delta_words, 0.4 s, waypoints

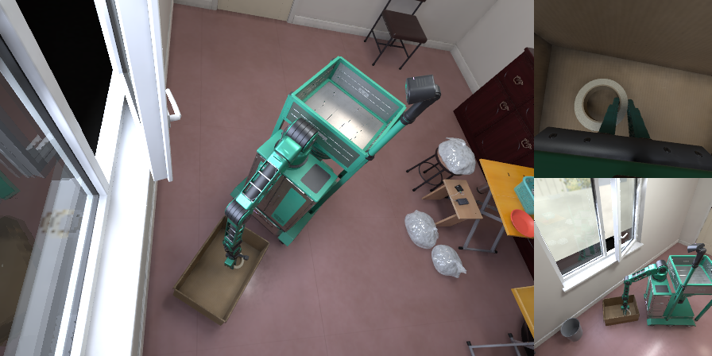R 250 1933 389, 14 97 -18, -48 -9 -88, 20. Camera 1988, 21 86 47, 97 -24 0

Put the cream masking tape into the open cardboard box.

R right 0 tipaway 0 open 31
